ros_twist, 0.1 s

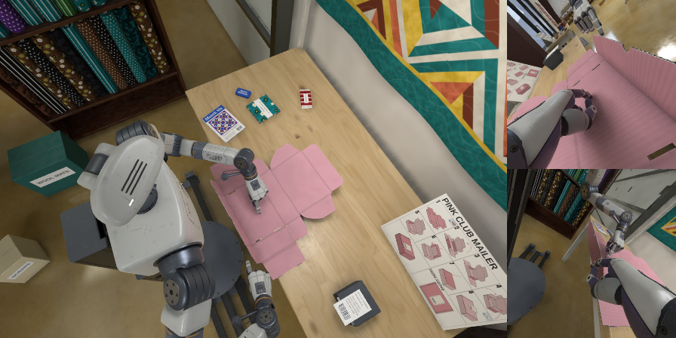R 221 -254 840, 6 25 -97, 22 94 25, 0, tips 33 78 95, 29 109 122, 5 41 64, -10 38 59, -22 37 54. L 365 41 807, 0 -5 -100, -5 100 -5, 0, tips 33 -78 94, 29 -110 121, 6 -41 64, -10 -38 59, -22 -37 55. Base. Camera 216 -314 2021, 15 37 -92, 90 -43 -2

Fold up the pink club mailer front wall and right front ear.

right_twist: {linear: {x: 0.121, y: 0.000, z: 0.036}, angular: {x: 0.00, y: 0.00, z: 0.00}}
right_gripper: {position: 0.000}
right_thumb: {thumb_x: 0.000, thumb_y: 0.000, thumb_z: 0.000}
right_index: {index_x: 0.000, index_y: 0.000, index_z: 0.000}
right_middle: {middle_x: 0.000, middle_y: 0.000, middle_z: 0.000}
right_ring: {ring_x: 0.000, ring_y: 0.000, ring_z: 0.000}
right_little: {little_x: 0.000, little_y: 0.000, little_z: 0.000}
left_twist: {linear: {x: 0.000, y: 0.000, z: 0.000}, angular: {x: 0.00, y: 0.00, z: 0.00}}
left_gripper: {position: 0.000}
left_thumb: {thumb_x: 0.000, thumb_y: 0.000, thumb_z: 0.000}
left_index: {index_x: 0.000, index_y: 0.000, index_z: 0.000}
left_middle: {middle_x: 0.000, middle_y: 0.000, middle_z: 0.000}
left_ring: {ring_x: 0.000, ring_y: 0.000, ring_z: 0.000}
left_little: {little_x: 0.000, little_y: 0.000, little_z: 0.000}
cmd_vel: {linear: {x: 0.000, y: 0.000}, angular: {z: 0.00}}
